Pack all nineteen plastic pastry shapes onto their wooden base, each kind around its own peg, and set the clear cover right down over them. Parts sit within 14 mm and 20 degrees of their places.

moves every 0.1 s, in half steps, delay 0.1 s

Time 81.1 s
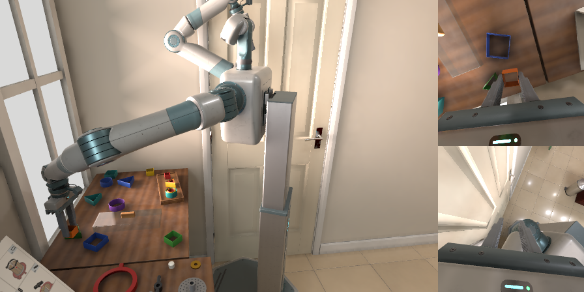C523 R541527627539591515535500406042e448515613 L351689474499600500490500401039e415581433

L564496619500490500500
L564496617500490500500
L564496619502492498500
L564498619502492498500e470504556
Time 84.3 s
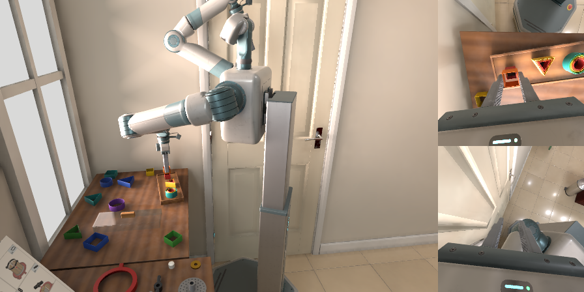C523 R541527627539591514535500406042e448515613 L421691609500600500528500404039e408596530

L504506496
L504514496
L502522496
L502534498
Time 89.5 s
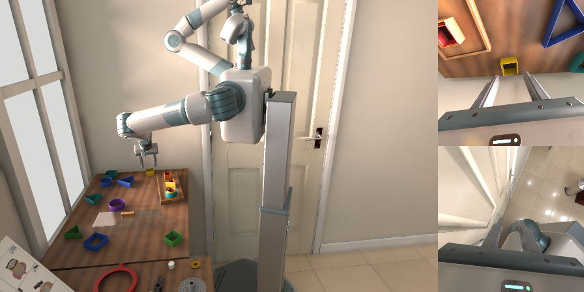C523 R541527627539591514535500406042e448515613 L389695631490590543403500476065e407595527

L502548502
L504526500
hold
hold
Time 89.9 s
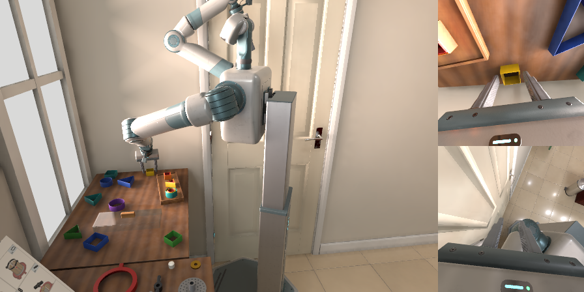C523 R540527627539591514535500406042e448515613 L389705632491590542403501477065e410602530

L502498496502500502478
hold
hold
hold
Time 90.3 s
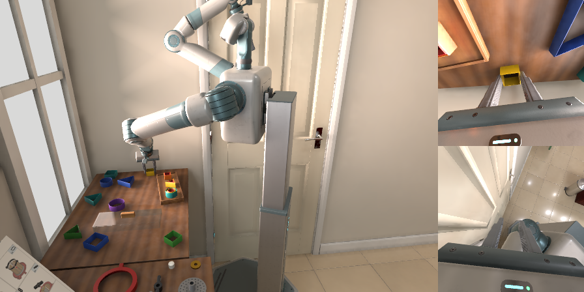C523 R541527627539591514535500406042e448515613 L390705632490590542403500477046e410602530

L502492498
L502462498
L506426496
L525406482500498500500
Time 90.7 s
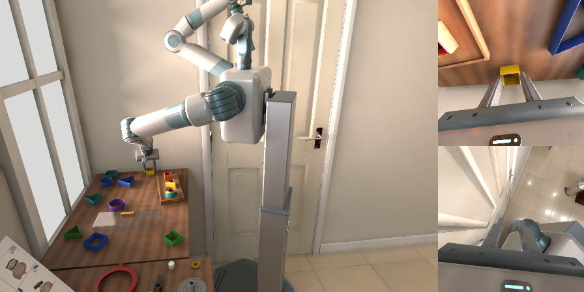C523 R540527627539591514535500406042e448515613 L389702632489590543403500477046e409601530

L553410464
L580438442498496498500
L599464429498496498500
L610488424500496498500
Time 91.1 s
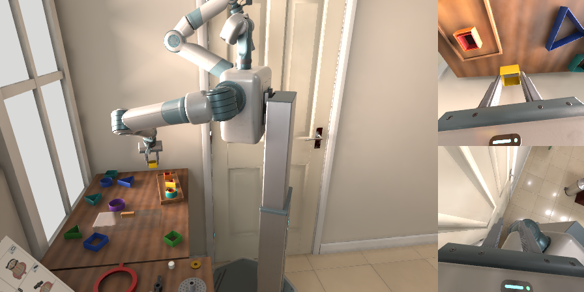C523 R541527627539591514535500406042e448515613 L399688625489590542403499475046e403590522

L610500424500496498500
L601514431500496498500
L582522444
L553520466
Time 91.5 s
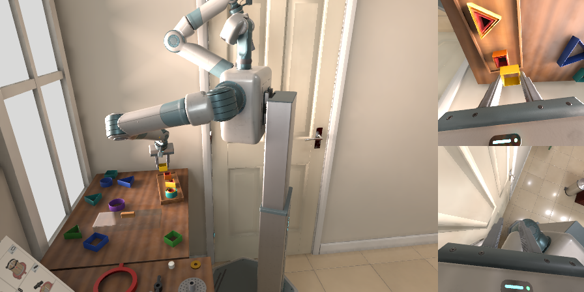C523 R541527627539591514535500406042e448515613 L416688613488590542404500473046e401591511

L525510484
hold
hold
hold
